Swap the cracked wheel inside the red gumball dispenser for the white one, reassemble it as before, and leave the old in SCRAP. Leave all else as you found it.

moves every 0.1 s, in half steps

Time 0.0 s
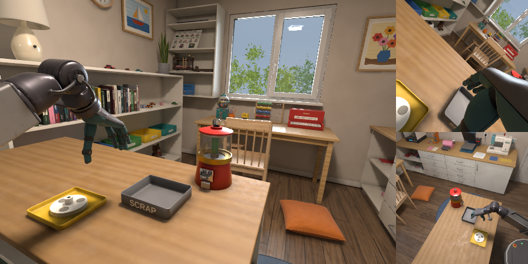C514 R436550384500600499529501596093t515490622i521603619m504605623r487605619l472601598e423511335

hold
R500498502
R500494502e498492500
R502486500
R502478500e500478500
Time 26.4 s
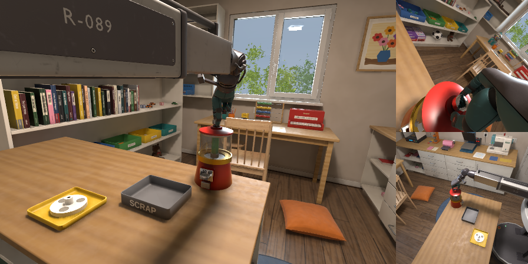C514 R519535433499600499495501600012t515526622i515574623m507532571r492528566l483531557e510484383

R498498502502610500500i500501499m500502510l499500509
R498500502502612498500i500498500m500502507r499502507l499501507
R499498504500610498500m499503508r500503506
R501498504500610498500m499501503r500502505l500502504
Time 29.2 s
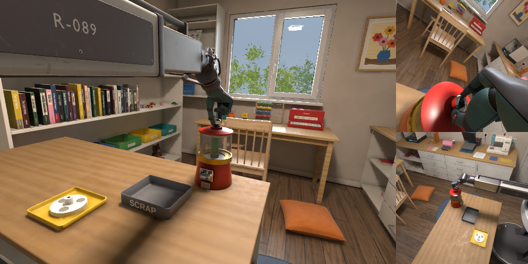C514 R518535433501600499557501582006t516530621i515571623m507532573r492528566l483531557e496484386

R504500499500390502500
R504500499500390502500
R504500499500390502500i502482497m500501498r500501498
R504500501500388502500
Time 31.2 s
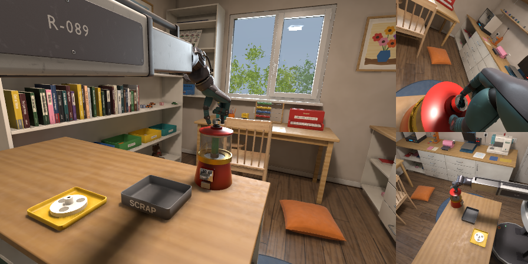C514 R518534433499600499594501533020t515520622i515576623m507535582r492530576l482532567e486484397

R503500503500612498500m499501503l500501504
R503500503500610500500t500502500i500492500m500501504
R503500503498612500500t500505500i500490499
R503500503498604500500m500501502
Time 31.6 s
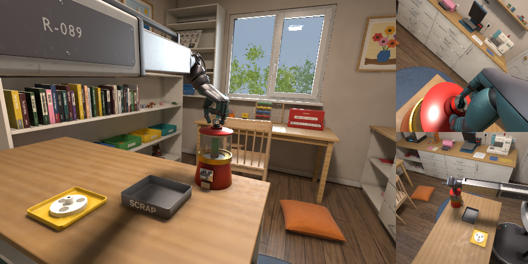C514 R518535434499600501593501464018t515521622i515572623m506536585r492532578l482532570e486484418

R503498503498566500500t500504500i500497500
R500498502t500504500i501500500
Rt500504500i500501500
R500500500498498500500t500501500i500496500
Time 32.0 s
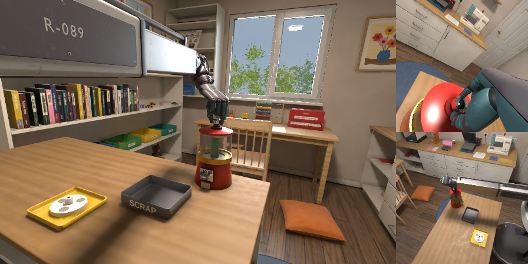C514 R519534434500600500573500432012t515527622i515571623m506536587r492532578l482532570e489484426

R500500500t500505499i500490499m500499499r500499498l501500499
R500500500500490500500t501511496i502484497m500498496r500499496l501499496
R500500500500454500500t501515495i502482497l502499496
R498500498500414500500m500498496r500499496l502499496
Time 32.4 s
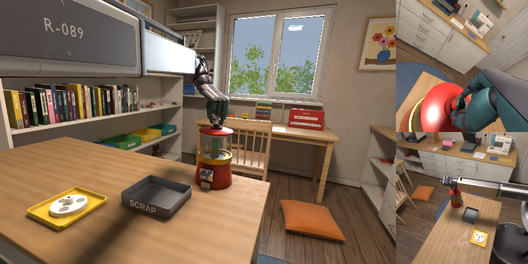C514 R519535434499600500582500442009t516528622i515569623m506535584r492531575l483532567e488484423

R498498498500394500500t501513496m500498496r500499496l502499496
R500498498500390500500m500498496r500499496l501499496
R500500498500388498500t500513496m500499496r500499496l501499496
R498500498502390498500m500499496r500499496l500499496
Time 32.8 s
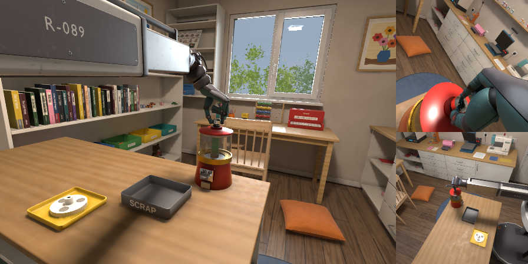C514 R519534434499600499600501506008t516527622i515568623m506533580r492530572l484530563e485484402

R499500496502390500500m501499496r500499496l500500497
R499500496502388500500t499514496m501499496r500499496
R499500496502390500500m500499496r500499496l500501498
R501500496500390500500
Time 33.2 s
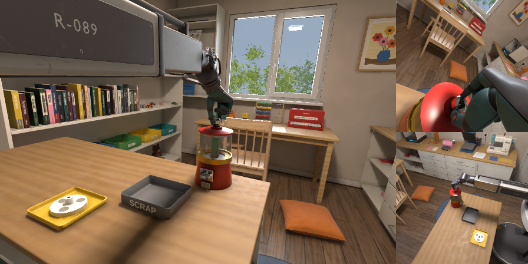C514 R518534434501600499557501582007t515528622i515569623m507532575r492528567l483530558e496484386

R503500495500390502500t500513496i503483497m500500497r500500497l500501499
R503500497500390502500
R503500497500390502500
R503500497500390502500m500501498r499501498
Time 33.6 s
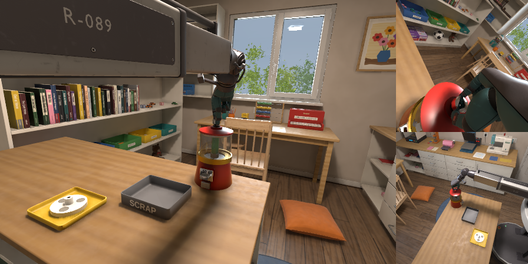C514 R519534433501600499492501600007t515528622i516569623m507532572r492528565l483531557e514484385

R503500497500388502500
R504500499500396502500t501510497i501487498m500500499r500500498
R506500499500436502500t500504499i500496499m500500501r501500500
R504500499498486502500t500501500i500501500m500499501
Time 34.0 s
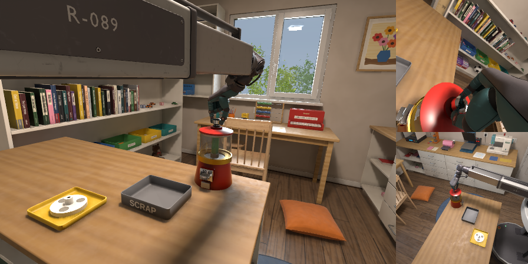C514 R519534434501600501426500568008t515527622i515568623m507533570r492529564l483531557e529484396

R502500498498544500500t499500500
R502500498500586500500t499499500i500501500
R500500498502606500500t500499500
R500500500502610500500t500497500i500502500
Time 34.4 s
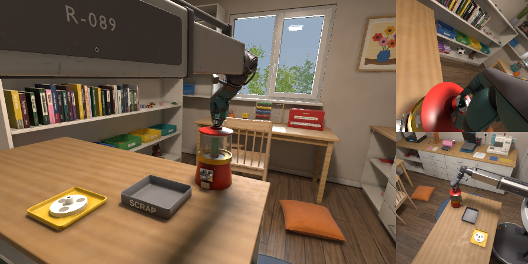C514 R519534433501600500457501590010t514527622i515572623m507532571r493529565l483531557e519484387

R500498500502610500500t500494500i500505500m500501503r499500503l500499504
R500498500502610500500t501494500i500505499m500502506r499501507l500500504
R498498502502612500500t501496500i500502499m500501506r499501505l499501509
R498498502502610498500m499503510l500500505
